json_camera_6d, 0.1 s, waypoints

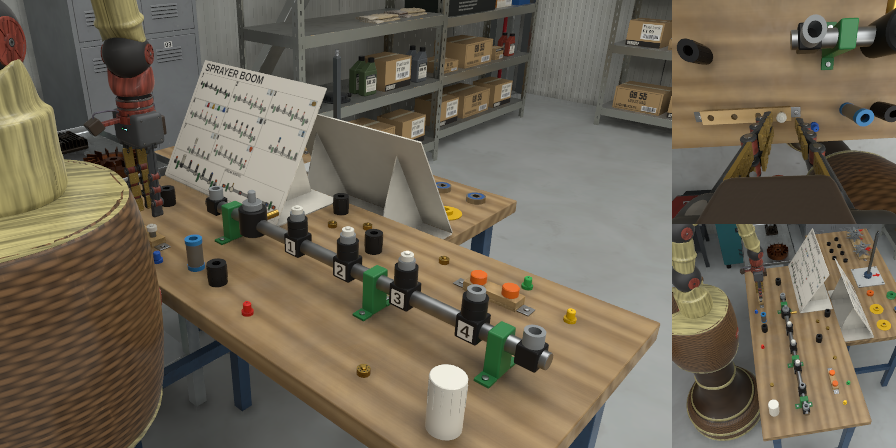R -355 -41 1168, 1 91 42, 72 29 -63, 35. Base. Camera 558, 0 -90 -43
{"arm": {"position": [-0.355, -0.041, 1.168], "rotation": [0.698, -0.309, 0.647, 0.716, 0.290, -0.634], "gripper": 0.035}, "base": [0.000, 0.000, 0.000]}

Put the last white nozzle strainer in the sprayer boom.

{"arm": {"position": [-0.360, -0.037, 1.173], "rotation": [0.700, -0.304, 0.646, 0.714, 0.307, -0.628], "gripper": 0.035}, "base": [0.000, -0.001, 0.000]}
